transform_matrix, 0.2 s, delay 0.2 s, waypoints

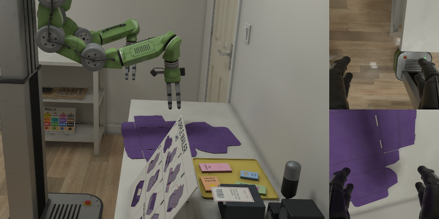R 553 -79 161, 13 23 -96, 0 97 23, 126, tips 18 -74 147, 18 74 147, -18 74 147, -18 -74 147. L 349 398 125, 0 0 -100, 0 -100 0, 126, tips 18 74 147, 18 -74 147, -18 -74 147, -18 74 147. Base. Camera 420 -1680 689, 6 94 -34, 100 -4 5
right matrix: -0.992 0.001 0.126 0.553 0.031 0.972 0.232 -0.079 -0.122 0.234 -0.964 0.161; gripper: 0.126; thumb: 0.018 -0.074 0.147; index: 0.018 0.074 0.147; middle: -0.018 0.074 0.147; ring: -0.018 -0.074 0.147
left matrix: 1.000 0.001 -0.001 0.349 0.001 -1.000 -0.001 0.398 -0.001 0.001 -1.000 0.125; gripper: 0.126; thumb: 0.018 0.074 0.147; index: 0.018 -0.074 0.147; middle: -0.018 -0.074 0.147; ring: -0.018 0.074 0.147
base: 0.000 0.000 0.000

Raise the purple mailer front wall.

right matrix: -0.996 -0.001 0.092 0.553 0.008 0.996 0.093 -0.114 -0.092 0.093 -0.991 0.164
left matrix: 1.000 0.001 -0.001 0.349 0.001 -1.000 0.000 0.399 -0.001 0.000 -1.000 0.124
